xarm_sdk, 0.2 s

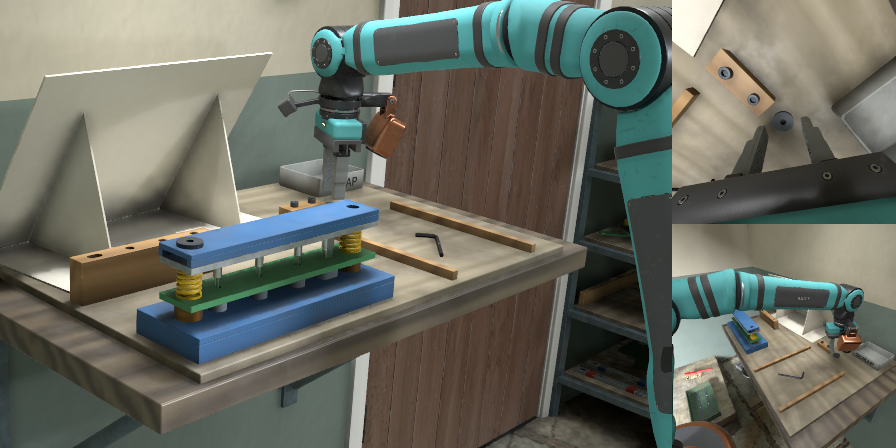R 780 222 49, 0 0 -100, 100 -10 0, 44. Base. Camera -734 896 493, 87 -39 -29, -39 -92 7
arm.set_servo_cartesian([780.3, 221.5, 48.8, -179.9, 0.1, 84.3])
arm.set_gripper_position(341)
base.move(0.0, 0.0, 0.0)

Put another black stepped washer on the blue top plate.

arm.set_servo_cartesian([779.1, 222.6, 38.4, -179.9, 0.1, 84.3])
base.move(0.0, -0.1, 0.0)
